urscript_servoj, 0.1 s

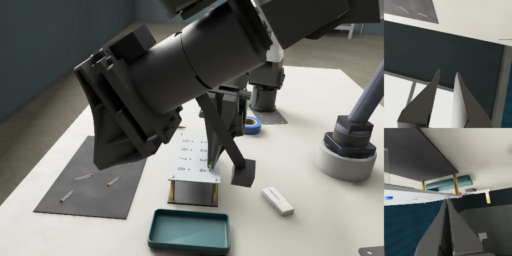R joints 57 0 136 -11 85 -5, 272 51 58, 37 73 -57, -90 43 -3, 3. L joints 12 -15 125 15 79 -2, 419 190 156, 74 -36 -57, 38 92 -8, 24. Camera 389 525 350, -15 -89 -43, -99 15 5
servoj([1.0028, 0.0070, 2.3685, -0.1948, 1.4858, -0.0919]) # right
rq_move(244) # right
servoj([0.2162, -0.2617, 2.1880, 0.2583, 1.3806, -0.0394]) # left
rq_move(173) # left

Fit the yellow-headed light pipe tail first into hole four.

servoj([1.0025, 0.0071, 2.3686, -0.1966, 1.4876, -0.0922]) # right
rq_move(184) # right
